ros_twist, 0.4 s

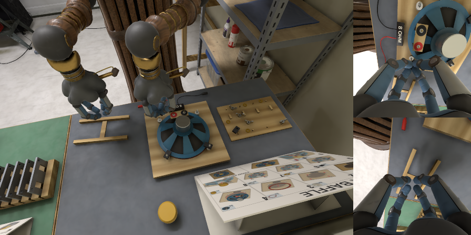R 382 -313 103, 0 0 -100, 76 -64 0, 17, tips 0 -18 179, 18 0 179, 0 18 178, -18 0 179. L 473 -107 106, 0 1 -100, 73 68 1, 13, tips 0 16 176, 11 1 176, -1 -17 176, -12 1 176. Base. Camera 860 -174 621, -53 18 -83, 39 92 -4

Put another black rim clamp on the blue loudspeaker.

right_twist: {linear: {x: 0.000, y: 0.000, z: 0.000}, angular: {x: 0.00, y: 0.00, z: 0.00}}
right_gripper: {position: 0.017}
right_thumb: {thumb_x: 0.000, thumb_y: 0.000, thumb_z: 0.000}
right_index: {index_x: 0.000, index_y: 0.000, index_z: 0.000}
right_middle: {middle_x: 0.000, middle_y: 0.000, middle_z: 0.000}
right_ring: {ring_x: 0.000, ring_y: 0.000, ring_z: 0.000}
left_twist: {linear: {x: 0.000, y: -0.010, z: -0.003}, angular: {x: 0.00, y: 0.00, z: -0.02}}
left_gripper: {position: 0.000}
left_thumb: {thumb_x: 0.000, thumb_y: 0.000, thumb_z: 0.000}
left_index: {index_x: 0.000, index_y: 0.000, index_z: 0.000}
left_middle: {middle_x: 0.000, middle_y: 0.000, middle_z: 0.000}
left_ring: {ring_x: 0.000, ring_y: 0.000, ring_z: 0.000}
cmd_vel: {linear: {x: 0.000, y: 0.000}, angular: {z: 0.000}}
